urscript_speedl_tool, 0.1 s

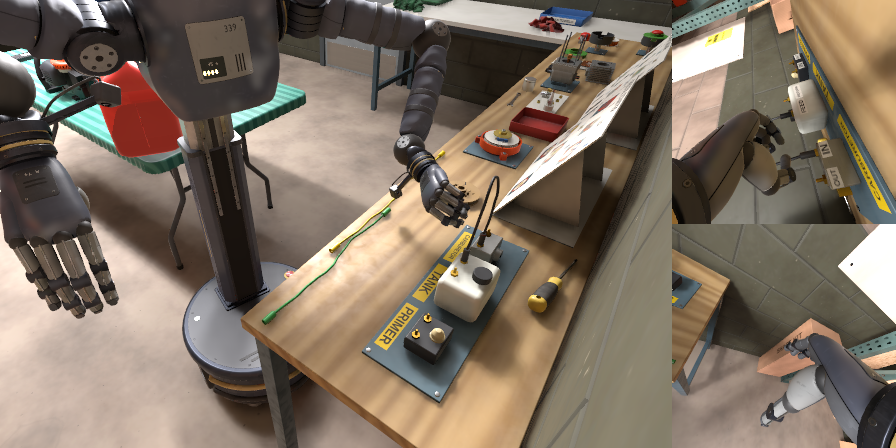R -294 355 350, 0 100 0, 56 0 -83, 96, tips 15 -12 123, 21 106 124, 4 106 125, -13 107 122, -28 104 102. L 270 524 648, 80 33 -51, 47 18 86, 8, tips 17 -30 106, 18 -63 108, 6 -44 72, -10 -40 65, -22 -39 59. Base. Camera 626, 0 63 77, 100 0 0

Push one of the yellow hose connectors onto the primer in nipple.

speedl(in_tool([0.000, 0.000, 0.000, 0.00, 0.00, 0.00]), a=5) # right
rq_move(0) # right
set_thumb([0.000, 0.000, 0.000]) # right
set_index([0.000, 0.000, 0.000]) # right
set_middle([0.000, 0.000, 0.000]) # right
set_ring([0.000, 0.000, 0.000]) # right
set_little([0.000, 0.000, 0.000]) # right
speedl(in_tool([0.047, -0.007, -0.134, -0.12, 0.39, -0.33]), a=5) # left
rq_move(236) # left
set_thumb([0.000, 0.000, 0.000]) # left
set_index([0.000, 0.000, 0.000]) # left
set_middle([0.000, 0.000, 0.000]) # left
set_ring([0.000, 0.000, 0.000]) # left
set_little([0.000, 0.000, 0.000]) # left
set_base([0.000, 0.000, 0.00])
